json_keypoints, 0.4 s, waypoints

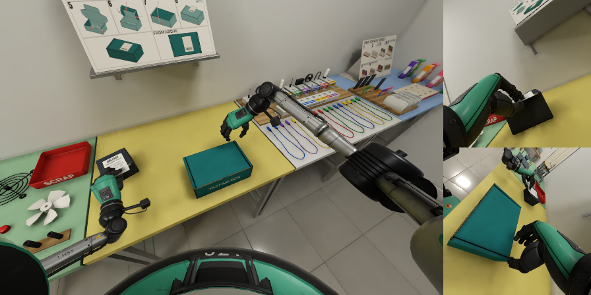R 536 -56 999, 17 2 -98, -24 97 -2, 40, tips 15 19 124, 21 74 125, 4 74 125, -12 75 122, -27 77 109. L 400 404 930, 79 32 -53, -41 -36 -84, 3, tips 15 -37 125, 24 -53 127, 6 -57 126, -10 -40 66, -21 -39 60. Base. Head 0 48. Camera 84 0 1447, 66 0 -75, 0 -100 0
{"right": {"points": [514.8, -58.9, 1116.7, 543.1, -85.6, 999.3, 528.4, -27.2, 997.9], "thumb": [15.1, 19.2, 124.1], "index": [21.0, 74.4, 125.4], "middle": [4.0, 74.5, 125.3], "ring": [-12.4, 75.4, 121.7], "little": [-27.3, 76.9, 109.4]}, "left": {"points": [305.0, 366.1, 993.1, 394.8, 400.4, 920.5, 404.2, 408.5, 939.4], "thumb": [15.4, -37.5, 125.3], "index": [24.0, -53.3, 126.6], "middle": [6.4, -56.8, 126.5], "ring": [-9.8, -40.2, 66.1], "little": [-21.3, -39.3, 59.7]}, "base": [0.0, 0.0, 0.000], "head": [-0.001, 0.839]}

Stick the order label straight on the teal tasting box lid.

{"right": {"points": [515.5, -58.6, 1116.4, 543.7, -85.6, 999.0, 528.9, -26.6, 997.6], "thumb": [15.2, 18.9, 124.2], "index": [21.0, 74.7, 125.4], "middle": [4.0, 74.8, 125.1], "ring": [-12.4, 74.6, 121.6], "little": [-27.2, 76.7, 109.4]}, "left": {"points": [306.1, 366.8, 1003.0, 396.4, 401.5, 931.4, 404.7, 408.7, 948.1], "thumb": [15.4, -42.2, 123.2], "index": [23.6, -52.6, 124.9], "middle": [6.4, -50.0, 123.6], "ring": [-9.8, -40.2, 60.9], "little": [-20.3, -39.3, 56.2]}, "base": [0.1, 0.1, 0.000]}
